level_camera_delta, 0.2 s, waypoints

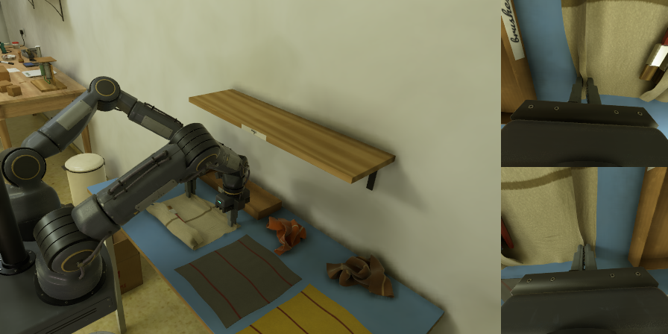R -19 770 1014, 0 100 0, 75 0 66, 2. L -184 770 1180, 1 100 0, -75 1 -66, 9. Base. Camera 784, 3 48 88, 100 -6 0

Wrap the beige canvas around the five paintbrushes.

R500503500500500500498 L499503500500500500496 B500500500
